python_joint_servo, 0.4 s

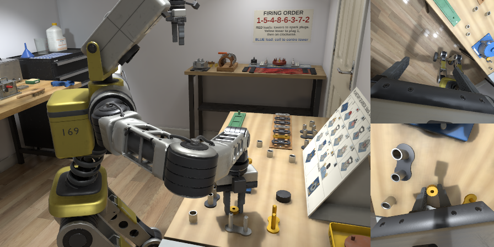R joints 95 69 -107 125 -96 79 -30, 346 -271 835, 0 0 -100, 100 -7 0, 26. L joints -10 133 42 84 134 -115 24, 339 340 1229, 0 0 -100, 0 -100 0, 110. Torso joints 343. Base. Camera 54 -972 1366, 21 91 -35, 97 -24 -3
right.servo_j([1.657, 1.211, -1.868, 2.185, -1.672, 1.378, -0.526])
right.gripper.move(0.026)
left.servo_j([-0.170, 2.316, 0.731, 1.465, 2.336, -2.010, 0.426])
left.gripper.move(0.110)
torso.move(0.343)
base.move(0.000, 0.000, 0.000)

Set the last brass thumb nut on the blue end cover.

right.servo_j([1.671, 1.215, -1.855, 2.190, -1.653, 1.398, -0.528])
right.gripper.move(0.000)
